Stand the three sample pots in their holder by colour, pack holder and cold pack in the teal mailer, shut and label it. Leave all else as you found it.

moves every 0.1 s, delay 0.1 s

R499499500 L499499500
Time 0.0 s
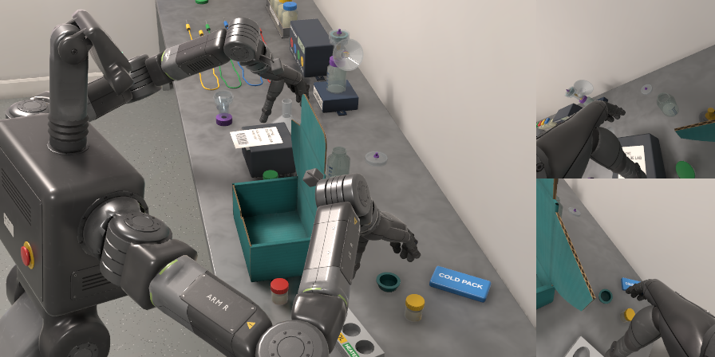C534 R549721509500600500582500558096t515488623i521606624m504606625r487607622l472604602e509690420 L509709626500600500418500442096t515512623i521394624m504394625r487393622l472396602e423695638

R499496500 L498497500
R498491500e500497501 L498491500e501498496
R498484500500500499500e499492501 L498484500500500499500e501494493
R498478500e498485501 L498477499e501488490
R498475500e498483502 L497475499e500484490
R498471500e499481503 L498471500e501479490
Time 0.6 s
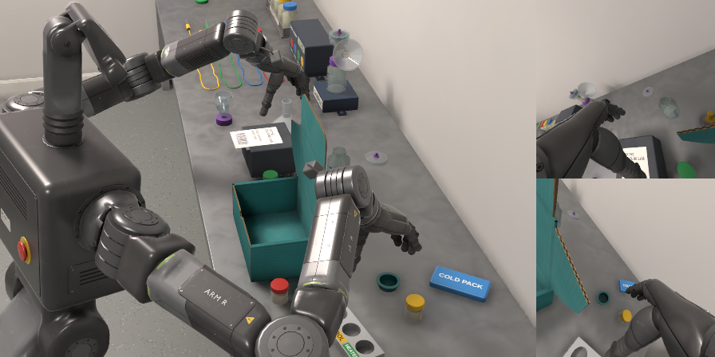C534 R549714509500600500582500558096t515488623i521606624m504606625r487607622l472604602e509685421 L509702626500600500418500442096t515512623i521394624m504394625r487393622l472396602e424691635

R499470500e499482503 L499471501e501478490
R499474501e499482503 L499474501e500479491
R499475501e498481502 L499475500e500479492
R499477500e498482501 L499478500e499480493
R498477500e498483501 L499479501e499480493
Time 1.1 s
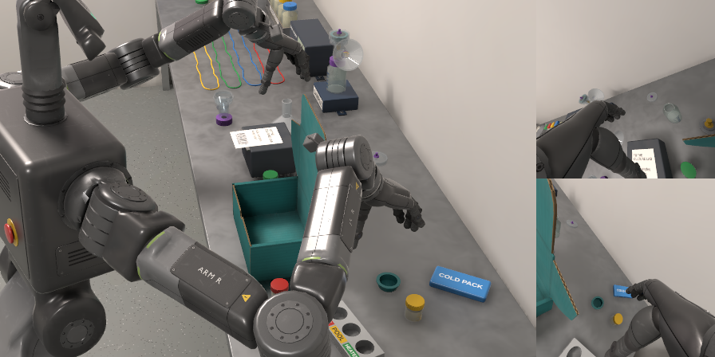C534 R549701509500600500582500558096t515488623i521606624m504606625r487607622l472604602e508675422 L509688626500600500418500442096t515512623i521394624m504394625r487393622l472396602e424680631

R499477500e498481501 L499477501e499479493
R499477501e498481502 L499477500e500479493
R499477501e498480502 L499477500e500479494
R498477501e498481501 L499478500e500480494
R499476501e499481502 L498477501e500480494
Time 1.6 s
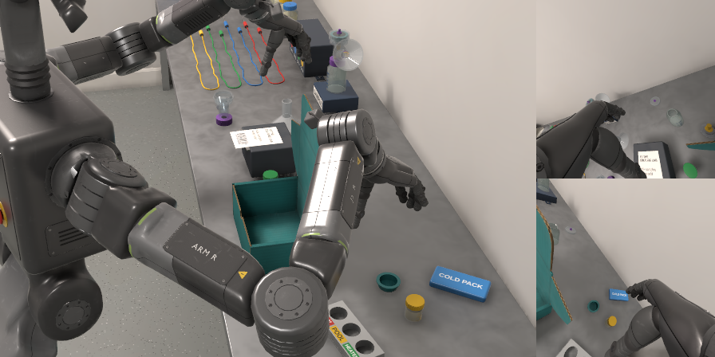C534 R549690509500600500582500558096t515488623i521606624m504606625r487607622l472604602e507666423 L509678626500600500418500442096t515512623i521394624m504394625r487393622l472396602e423669627

R499477501e499482502 L498477501e501480494
R499478500e499482502 L499478501e501481494
R499477500500500500500e499482502 L499479500e502481494
R499477500e499482502 L499478500e502482494
R498480501e499483502 L498481500e502483494
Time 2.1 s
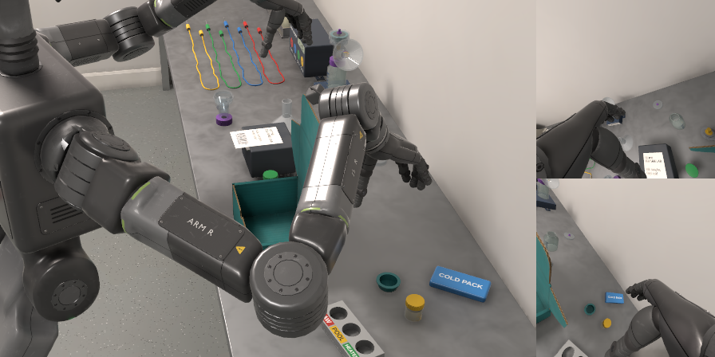C534 R549679509500600500582500558096t515488623i521606624m504606625r487607622l472604602e507657424 L509667626500600500418500442096t515512623i521394624m504394625r487393622l472396602e424660625

R498485500e499486501 L499486500e502488495
R498492500e499494501 L499492501500500500500e502495495
Le503501496
hold
L498498500
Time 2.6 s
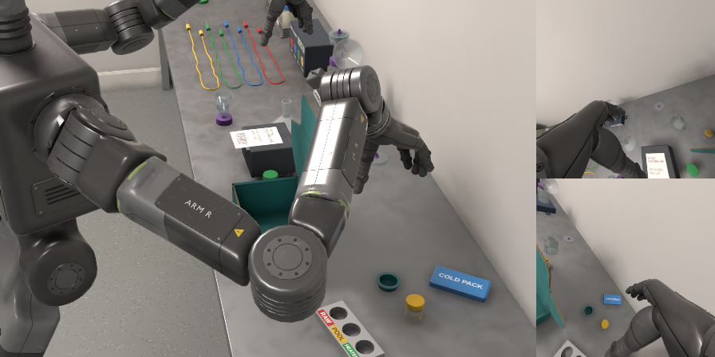C534 R549674509500600500582500558096t515488623i521606624m504606625r487607622l472604602e506653424 L510662626500600500418500442096t515512623i521394624m504394625r487393622l472396602e424657623

hold
hold
hold
R499498501r500499500
Ri501500500m501500500r500480501l501492504
Ri502500500m502500500r501448487l503463506
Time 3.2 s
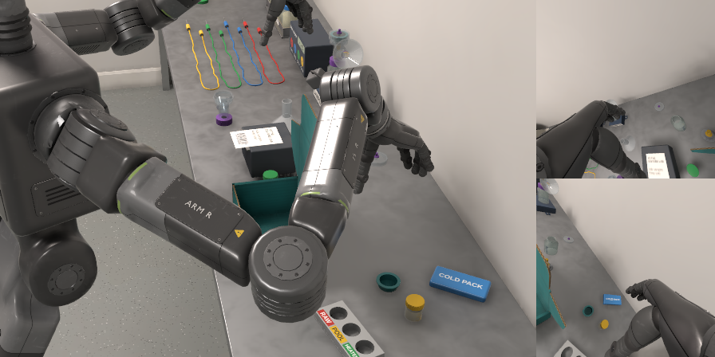C534 R549674509500600500582500558096t515488623i521606624m504606625r487602622l472603603e506653425 L510662626500600500418500442096t515512623i521394624m504394625r487393622l472396602e424657623

Rr502437457l507439486
Ri502500500r502456447l507445457
Rr502484459l505472452
Rr501498486l501496471
Rr500500498l500501491
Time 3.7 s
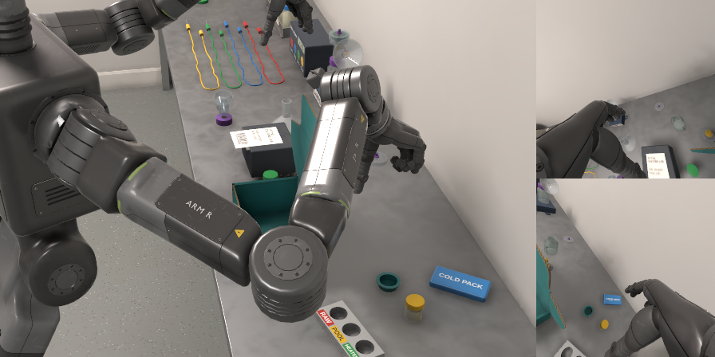C534 R549674509500600500582500558096t515488623i524605624m506606625r490540569l479539562e506653425 L510662626500600500418500442096t515512623i521394624m504394625r487393622l472396602e424657623

R498499499t500502501i500494501m500497500r500501497l500500497
R496504496t500508501i500489501m500492500r500501496
R493510492t500511501i500486501m500488500l500500499
R489519485t500512501i500488500m500488500
R486527479t500512500i500490500m500488500
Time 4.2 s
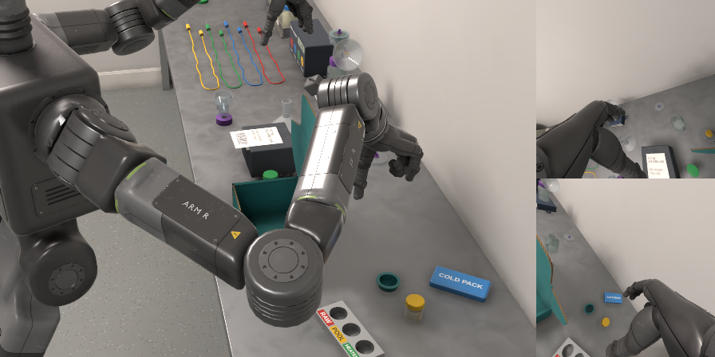C534 R547678506500600500582500558079t515498624i524591626m506595625r490540566l479539560e503652420 L510662626500600500418500442096t515512623i521394624m504394625r487393622l472396602e424657623

R483534474t500511500i500496500m500489500
R482537472t500505500i500496500m501495500
R483534474i500499500m501500500
R484531477t500507500i500495500m500498500r500500499l500500499
R488522484t500502500i500499500m500498500r500499500l500501500
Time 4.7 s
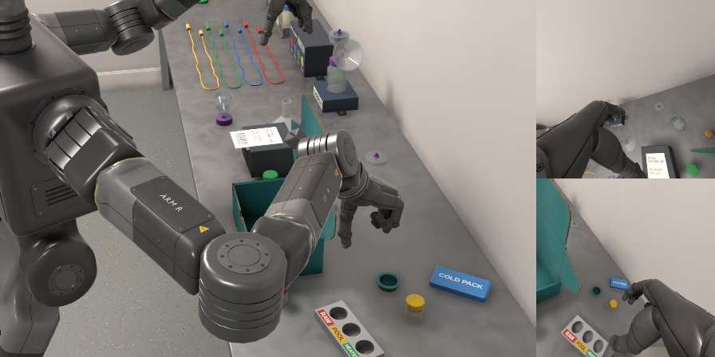C534 R540696493500600500582500558063t515508625i524584626m507587625r490540566l479539559e491639405 L509662626500600500418500442096t515512623i521394624m504394625r487393622l472396602e424657623

R492515489t500505500i500498500m500497500r500500499l500500499
R496507495t500498500i500502500m500499500r500500501l500500501
R498501498
hold
hold
hold
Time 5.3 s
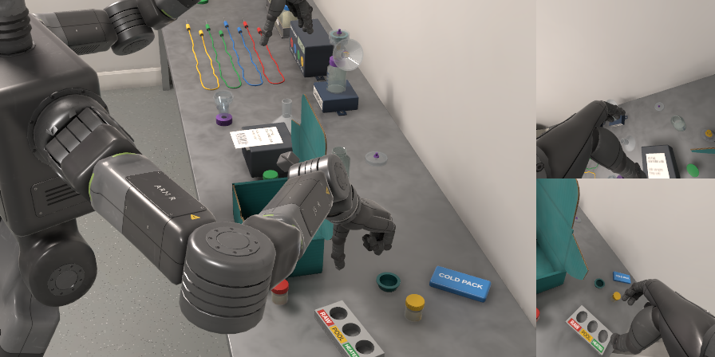C534 R538700490500600500582500558060t515509625i524584626m506584625r490540567l478539560e489636404 L510662626500600500418500442096t515512623i521394624m504394625r487393622l472396602e424657623

hold
hold
R497498501
hold
hold
R499498500
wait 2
B499503499
B496513497
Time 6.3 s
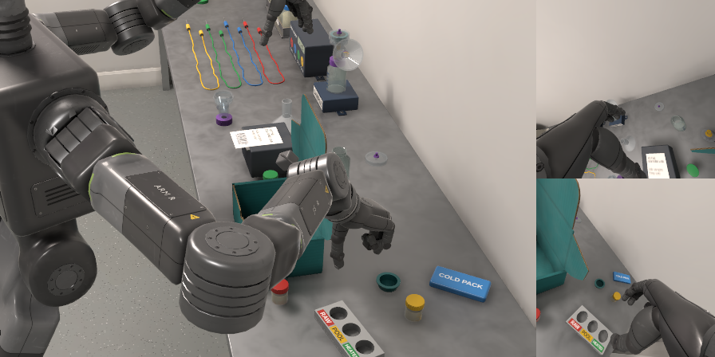C534 R537700490500600500582500558060t515509625i524584626m506584625r490540567l478539560e489636404 L510662626500600500418500442096t515512623i521394624m504394625r487393622l472396602e424657623

B492528495
B488542492
B485553490
B483560488
B483560489
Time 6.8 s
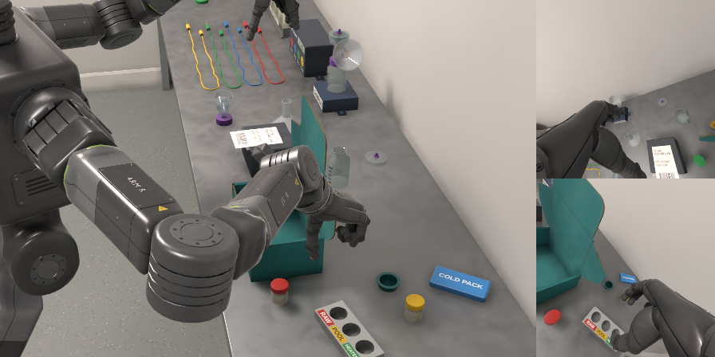C534 R522700499500600500583500556060t515509625i524584626m506584625r490540567l478539560e469636415 L497662636500600500417500444096t515512623i521394624m504394625r487393622l472396602e409658637

B484558489
B486550490
B489539492
B493525495
B497512498
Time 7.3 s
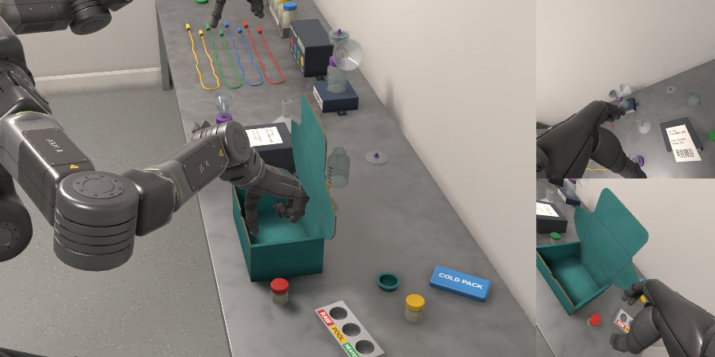C534 R500699512501600500585500553060t515509625i524584626m506584625r490540567l478539560e446635429 L480662650500600499415500447096t515512623i521394624m504394625r487393622l472396602e395657651

hold
hold
hold
hold
hold
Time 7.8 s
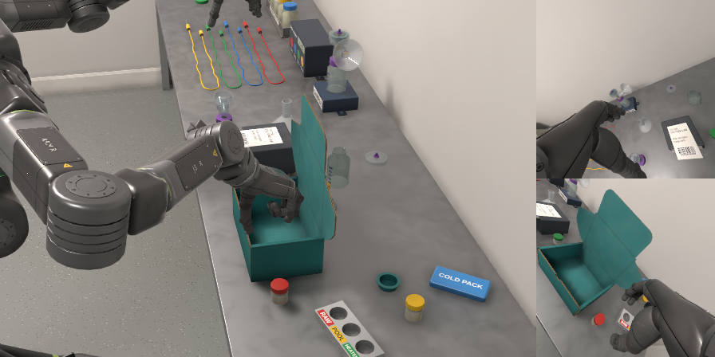C534 R500700512500600500585500552060t515509625i524584626m506584625r490540567l478539560e446636429 L481662649500600500415500447096t515512623i521394624m504394625r487393622l472396602e395657652

hold
hold
hold
hold
hold
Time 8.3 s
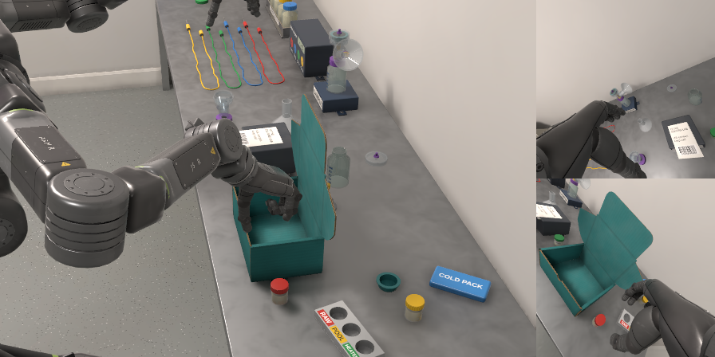C534 R500700513500600500585500552060t515509625i524584626m506584625r490540567l478539560e446636429 L480662650500600500415500447096t515512623i521394624m504394625r487393622l472396602e395657652

hold
Li501500500r500508501l500501501
Li502500500m501500500r500538496l502520507
Lm502500500r502563471l505552499
Li502500500r502555450l507563472
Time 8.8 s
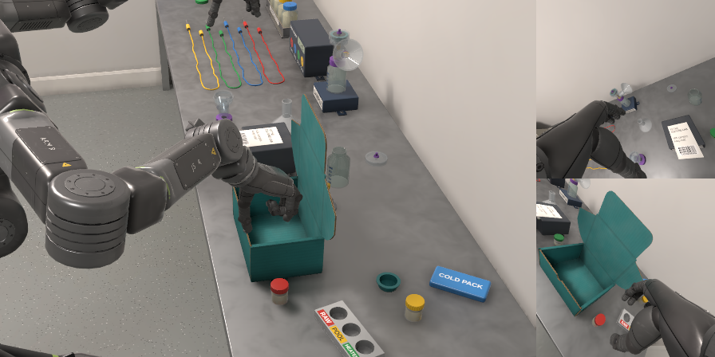C534 R500700513500600500585500552060t515509625i524584626m506584625r490540567l478539560e446636429 L480662650500600500415500447096t515512623i522395624m504394625r487417621l473407607e395657652

Lr502529451l505543452
Lr501506472
Ll500500481
Lr501499497
R500502501t500501500 Lr500500498l501500498
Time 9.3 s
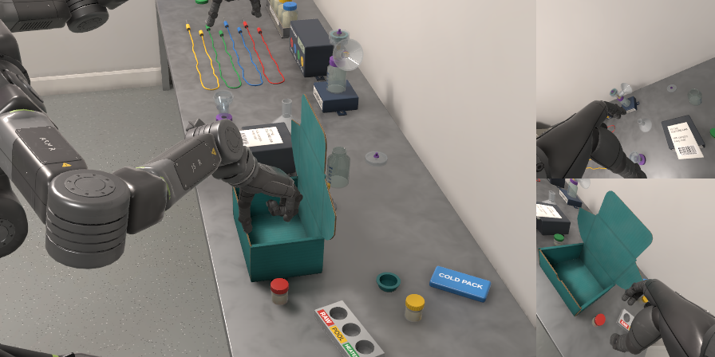C534 R500700513500600500585500552060t515509625i524584626m506584625r490540567l478539560e446636429 L480662650500600500415500447096t515512623i524395624m506394625r490461568l478461562e395657652

R502509501t500508500i500497500m500496500r500500499l500500499
R505520502t500502500i500498500m500498500 Lr500500499
R508531503t500505500i500497500m500497500
R510538504t500499500m500499500l501500500
R511540504t500499500
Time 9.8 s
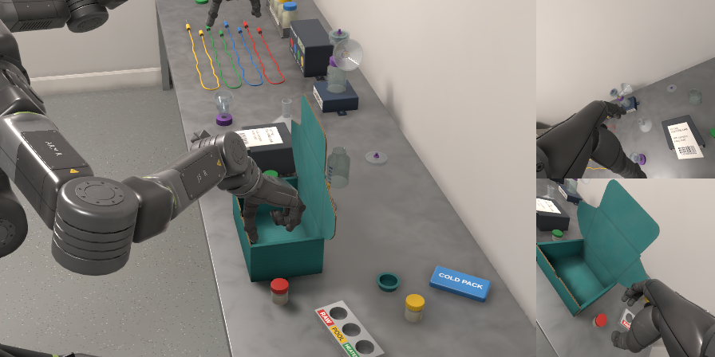C534 R503710513500600500585500552053t515514625i524582626m506581625r490540566l478539559e449643432 L480662650500600500415500447096t515512623i524395624m506394625r490460566l479461560e395657652

R509533503
R506524502
R503512501
hold
R499500500
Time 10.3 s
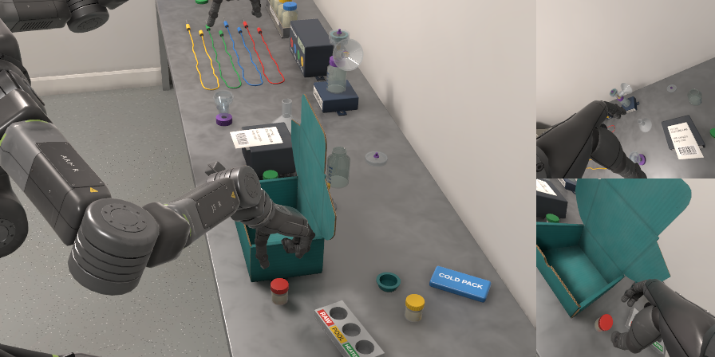C534 R507723514500600500585500552053t515513625i524581626m506581625r490540566l479539559e451651434 L480662650500600500415500447096t515512623i524395624m506394625r490460566l479461560e395657652

hold
hold
hold
Re498506500
Re495512499
R498499501e494515499
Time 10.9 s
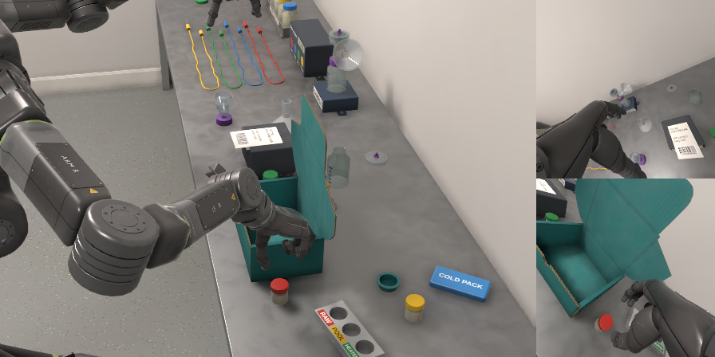C534 R507723514500600500585500552054t515513625i524581626m506581625r490540566l479539559e450653434 L480662650500600500415500447096t515512623i524395624m506394625r490460566l479461560e395657652

Re494516500
Re493519501
Re491522501
Re489526502
Re487530503
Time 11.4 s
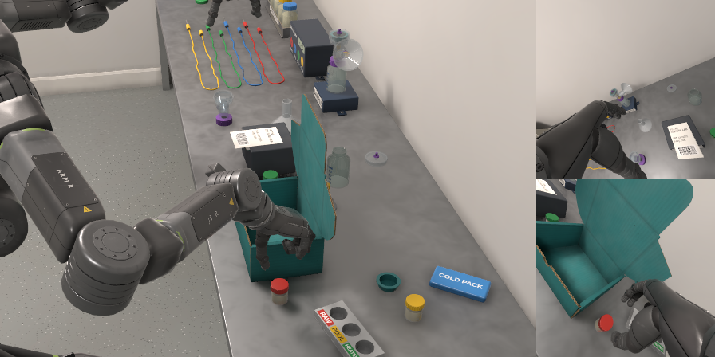C534 R507723515500600500585500552054t515513625i524581626m506581625r490540566l479539559e446663434 L480662650500600500415500447096t515512623i524395624m506394625r490460566l479461560e395657652

Re486534506
Re484537509
Re484539513
Re487531512
R499499500
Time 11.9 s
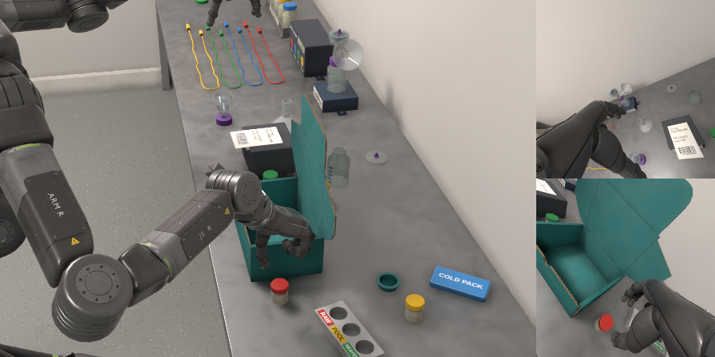C534 R507723515500600500585500552054t515513625i524581626m506581625r490540566l479539559e439681439 L480662650500600500415500447096t515512623i524395624m506394625r490460566l479461560e395657652

hold
hold
hold
R498505501
R498512501
R497520502
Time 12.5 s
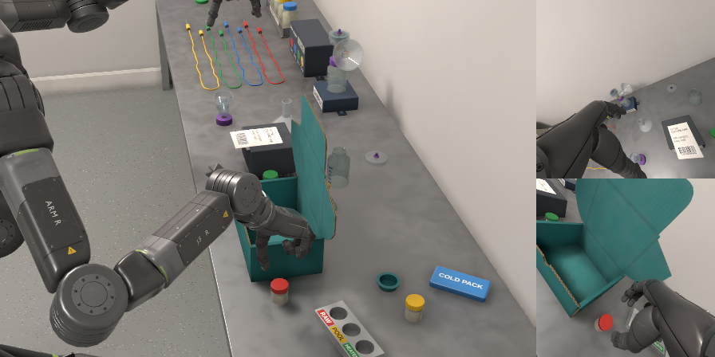C534 R507725515500600500585500552054t515513625i524581626m506581625r490540566l479539559e438682440 L480662650500600500415500447096t515512623i524395624m506394625r490460566l479461560e395657652

R497525502
R497526501
R498525500
R499518500
R499514501t500502500i500497500m500497500
